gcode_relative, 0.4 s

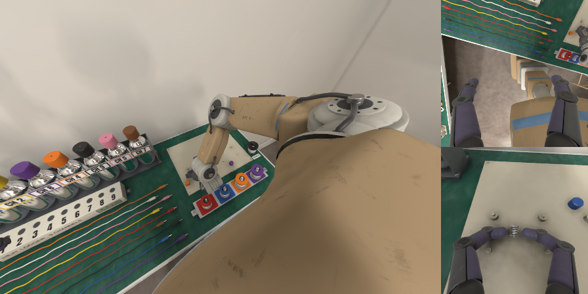R 419 -278 6, 71 -23 -67, -31 -95 0, 23, tips 0 -20 130, 0 20 131. L 294 184 448, 0 0 -100, 0 -100 0, 126, tips 0 75 146, 0 -74 147. Base. Head -49 51. Camera 68 -58 664, 41 -48 -77, -76 -65 0

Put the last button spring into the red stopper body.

T1 G91 G1 X-0.4 Y0.0 Z-0.8 A0.0 B0.0 C0.0 S12.8
T1 M100 (thumb) 0.0 5.7 0.4
T1 M100 (index) 0.0 -6.0 0.9
